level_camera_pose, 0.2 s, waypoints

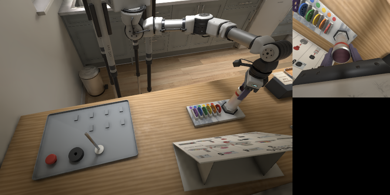R 440 503 419, 0 100 0, 46 0 89, 48. Base. Camera 1533, -1 78 62, 100 1 0
R610626355500600500546500589048 B500500500

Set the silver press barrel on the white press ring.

R610626355500600500563500577061
